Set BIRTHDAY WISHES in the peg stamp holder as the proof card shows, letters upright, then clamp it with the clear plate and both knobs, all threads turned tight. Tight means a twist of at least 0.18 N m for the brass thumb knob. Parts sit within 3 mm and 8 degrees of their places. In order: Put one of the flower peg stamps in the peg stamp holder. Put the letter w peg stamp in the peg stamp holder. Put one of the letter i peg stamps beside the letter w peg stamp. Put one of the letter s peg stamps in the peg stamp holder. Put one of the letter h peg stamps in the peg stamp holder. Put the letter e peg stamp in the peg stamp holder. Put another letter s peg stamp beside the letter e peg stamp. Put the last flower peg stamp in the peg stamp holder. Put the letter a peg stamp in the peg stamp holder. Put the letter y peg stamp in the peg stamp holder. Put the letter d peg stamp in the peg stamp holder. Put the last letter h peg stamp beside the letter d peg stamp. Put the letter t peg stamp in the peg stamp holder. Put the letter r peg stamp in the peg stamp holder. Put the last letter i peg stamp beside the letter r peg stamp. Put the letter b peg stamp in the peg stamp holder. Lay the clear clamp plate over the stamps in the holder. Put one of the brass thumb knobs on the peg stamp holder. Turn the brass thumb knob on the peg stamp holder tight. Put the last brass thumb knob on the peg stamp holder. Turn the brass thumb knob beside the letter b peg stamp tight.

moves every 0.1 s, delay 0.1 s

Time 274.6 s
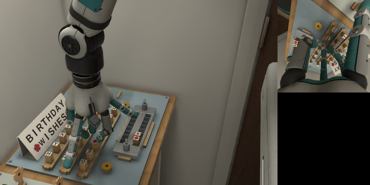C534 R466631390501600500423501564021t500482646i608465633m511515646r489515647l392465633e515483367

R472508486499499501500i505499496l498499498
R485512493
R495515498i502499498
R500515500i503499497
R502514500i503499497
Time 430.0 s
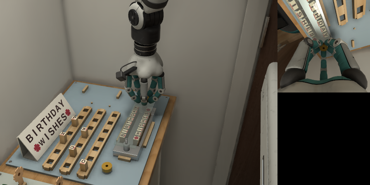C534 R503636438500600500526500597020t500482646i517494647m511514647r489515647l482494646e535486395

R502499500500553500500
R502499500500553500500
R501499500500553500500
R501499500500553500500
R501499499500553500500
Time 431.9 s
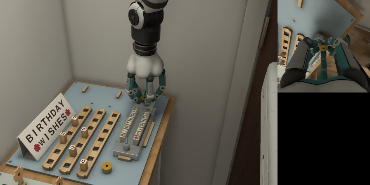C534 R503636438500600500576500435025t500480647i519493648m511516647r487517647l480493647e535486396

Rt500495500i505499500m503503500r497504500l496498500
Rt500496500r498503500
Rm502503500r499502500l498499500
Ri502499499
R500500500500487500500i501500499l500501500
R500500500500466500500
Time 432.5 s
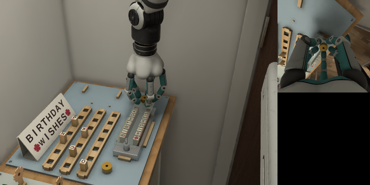C534 R503636438500600500581500441032t500476647i523492647m514519647r486520647l477492646e535486396

R501499499500452500500
R501498499500448500500
R501499499500447501500
R500500500500447501500
R501500500500447500500
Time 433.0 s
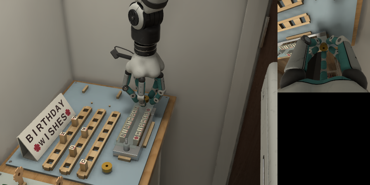C534 R503636438500600500596500530032t500476647i523493647m514519647r486520647l477493646e535486396

R501499499500447500500
R500499499500447500500
R500499499500448500500
R501499499500448500500
R501499500500447501500
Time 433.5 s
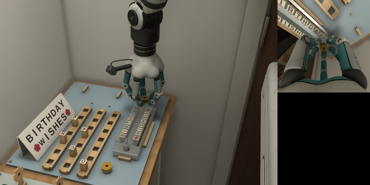C534 R503636438500600500529500596032t500476647i523493647m514519647r486520647l477493646e535486396

R501499500500447501500
R501499500500447500500
R501499499500447500500
R500500499500447500500
R500500499500447500500
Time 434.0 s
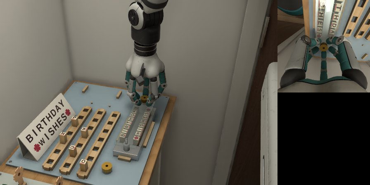C534 R503636438500600500437500578032t500476647i523493647m514519647r486520647l477493646e535486396

R501499500501447500500
R501499500501448500500
R501499499500448500500
R501499499500447500500
R501499500500447500500
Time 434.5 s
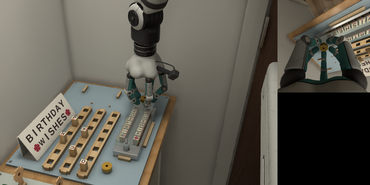C534 R503636438500600500400500491032t500476647i523493647m514519647r486520647l477493646e535486396

R501499500500447500500
R500499499500447500500
R500499499500448500500
R501499499500448500500
R501499500500447500500
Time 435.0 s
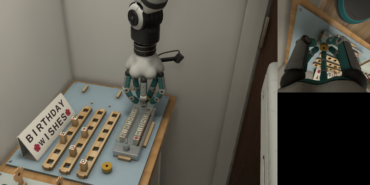C534 R503636438500600500451500413032t500476647i523493647m514519647r486520647l477493646e535486396

R501499500500447500500
R501499499500447500500
R501499499500448501500
R501499499500463501500
R501500500501484500500
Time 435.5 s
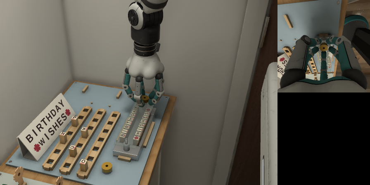C534 R503636438500600500537500407032t500476647i523493647m514519647r486520647l477493646e535486396

R500500500501496500500
R500499499
hold
Rt500501500i499500500m499499500r501498499
Rt500505500i496501500m497496500r503495499l504501500
Ri495501500m497495500
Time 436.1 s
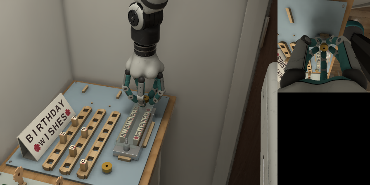C534 R503636438500600500540500408030t500477647i522493647m513518647r487518647l478493646e535486395

Rt500505500i495502500m497495500r503496500l505501500
Rt500505500i495502500m499499499r503496500l505501500
Rt500501500i495502500r503496500l505502500
Ri499500500r500500499l505502500
Rt500504498i495501497m496494497r503496497l503501498
Rt500508496i491503494m493490495r505492495l507502495
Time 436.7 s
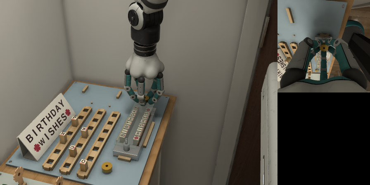C534 R503636438500600500540500408023t500481647i518494647m512517647r489515647l483494648e535486395

Rt500511495i486504492m491487493r508488493l511504493
R501499500500501500500l511504493
R501499500500516500500
R501499500500536500500
R501499499500549500500
R501499499500553500500
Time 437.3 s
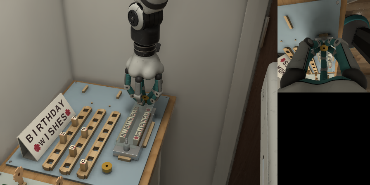C534 R503636438500600500507500400020t500482647i517494646m511516647r490514646l484494646e535486396

R501499499500553500500
R501499499500553500500
R501499499500553500500
R501499499500553500500
R501499499500552500500t500510495i488505494m494488494r507490494
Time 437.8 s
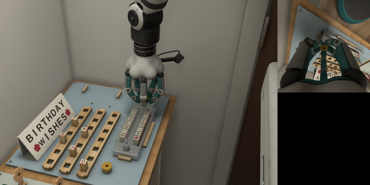C534 R503636438500600500421500439020t500482647i517494646m510515647r490514646l484494646e535486396

R501499499500552501500
R501499499500553501500
R500499499500553500500
R500499499500553500500
R500499499500553500500
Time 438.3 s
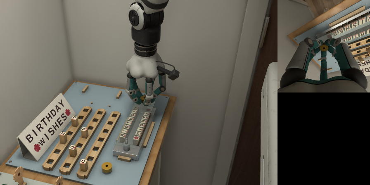C534 R503636438500600500405500531020t500482647i517494647m511515647r490514646l484494646e535486396

R500499499500553500500
R500499499500553500500
R500499500500553500500
R500499500500553500500
R500499500500553500500
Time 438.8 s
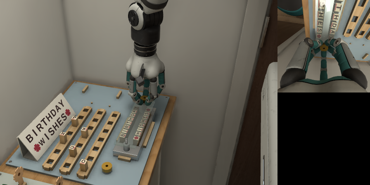C534 R503636438500600500472500596020t500482647i517494647m511515647r490514646l484494646e535486396

R500499500501553500500
R500499500501553500500
R500499500500553501500
R500499500500553501500
R501499500500553500500
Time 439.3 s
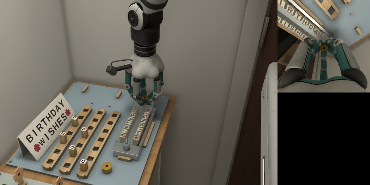C534 R503636438500600500564500577020t500482647i517495647m511515647r490514646l483494646e535486396

R501499500500552500500
R500499500500552500500
R501499500500553500500
R501499500500553500500
R501499500500553500500
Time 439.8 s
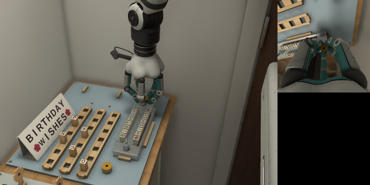C534 R503636438500600500600500490020t500482647i517495647m511515647r490514646l483494646e535486396

R501499500500552500500
R501499500500535500500
R501499500500515500500
hold
hold
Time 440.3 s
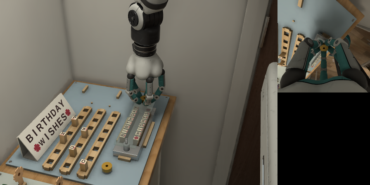C534 R503636438500600500576500435020t500482647i517495647m511515647r490514646l483494646e535486396

Rt500509495i489504494m494490494r506491494l509504495
Rt500504498i496502498m498496498r503496498l504502498
Rt500499500i501500500m501500500r500501500l499500500
hold
Rt500499500m501500500r500501500
Rt500499500i501500500m501501500r500500499l500500499
Rt500498500i502499500m501502500r499502500l498499500
Rt500494499i505498499m503504499r497504499l495498499
Rt500496499i504499500m502503499r497504500l495498500
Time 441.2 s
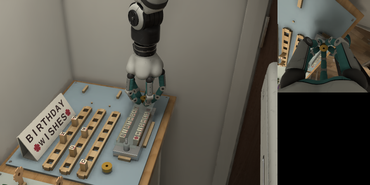C534 R503636438500600500576500435028t500478647i520494647m513518647r488517647l480493646e535486396

Ri503499500m501501499r498502500l497499500
R501499499500498500500l499500501
R501499499500482500500
R501499499500462500500
R500500499500450500500
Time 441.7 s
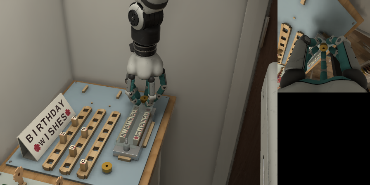C534 R503636438500600500591500458033t500476646i523493647m514520646r486520647l477492647e535486396

R500500499500448500500
R501499500500447500500
R501499500500447501500
R501499500500447501500
R501499499500448500500
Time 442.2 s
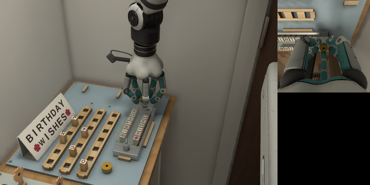C534 R503636438500600500586500551033t500476646i523493647m514520646r486520647l477492647e535486396

R501499499500448500500
R500499499500447500500
R501499500500447500500
R501499500500447500500
R501499500500447500500
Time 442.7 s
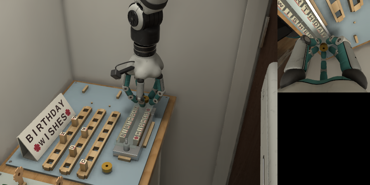C534 R503636438500600500506500600033t500476646i523493647m514520646r486520647l477492647e535486396

R500499499500447500500
R500499499500447500500
R501499499500448500500
R501499500500448500500
R501499500500447500500
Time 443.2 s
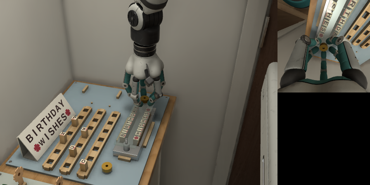C534 R503636438500600500421500561033t500476646i523493647m514520646r486520647l477492647e535486396

R501500499500447500500
R501500499500447500500
R501499499500447500500
R500499500500447500500
R501499500500448500500
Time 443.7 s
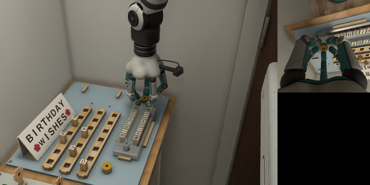C534 R503636438500600500405500468033t500476646i523493647m514520646r486520647l477492647e535486396

R501499499500448500500
R501499499500447500500
R500499499500447500500
R500499500500447500500
R501499500500447500500
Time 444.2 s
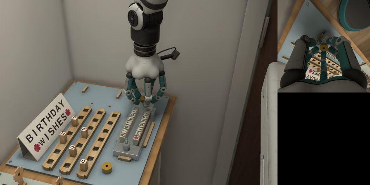C534 R503636438500600500473500404033t500476646i523493647m514520646r486520647l477492647e534486396

R501499499500447501500
R501499499500450501500
R501499500500467500500
R501499500500487500500
hold
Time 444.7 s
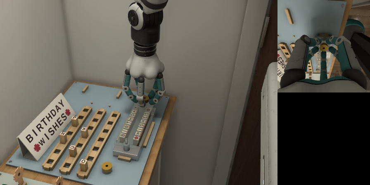C534 R503636438500600500540500408033t500476646i523493647m514520646r486520647l477492647e535486396

hold
Rt500501500i498500500r501499500l502501500
Rt500504500i495501500m498496500r503496500l505502500
hold
Rt500504500i495502500m497496500r503496500l505502500
Rt500504500i495502500m497496500r503496500l505502500
